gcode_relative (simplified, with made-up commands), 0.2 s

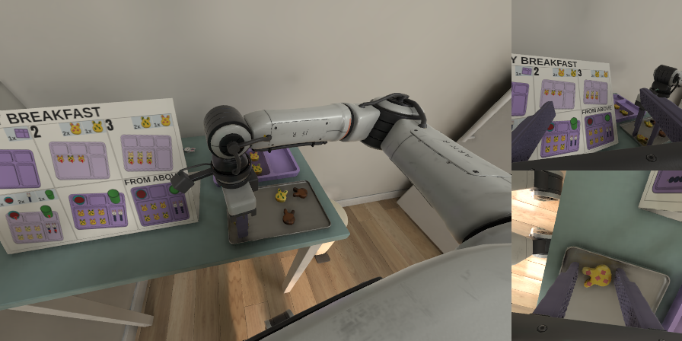R 362 -62 868, 0 0 -100, 100 -1 0, 54. L 324 298 1104, 71 -70 -6, -64 -68 34, 128. Base. Head -20 45. Camera 146 -28 1263, 67 -24 -71, -34 -94 0

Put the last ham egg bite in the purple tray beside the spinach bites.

T1 G91 G1 X-0.1 Y0.0 Z-0.5 A0.0 B0.0 C0.0 S41.3
